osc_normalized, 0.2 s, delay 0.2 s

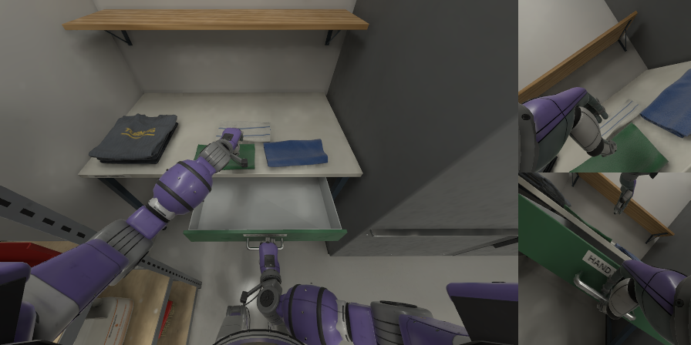R 267 -21 702, 44 0 -90, 90 0 44, 2, tips 15 40 123, 21 56 124, 4 57 124, -13 59 122. L 594 83 951, 47 -7 -88, -87 13 -48, 44, tips 15 -17 125, 21 -76 126, 4 -76 125, -13 -77 122. Base. Head 0 52. Camera 78 0 1428, 62 0 -78, 0 -100 0

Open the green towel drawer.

[-0.013, 0.000, 0.000, 0.000, 0.000, 0.000, 1.00, 0.000, 0.000, 0.000, 0.000, 0.000, 0.000, 0.000, 0.000, 0.000, 0.000, 0.000, 0.000, 0.000, 0.000, 0.000, 0.000, 0.000, 0.000, 0.08, 0.000, 0.000, 0.000, 0.000, 0.000, 0.000, 0.000, 0.000, 0.000, 0.000, 0.000, 0.000, 0.000, 0.000, 0.000, 0.000, 0.000]
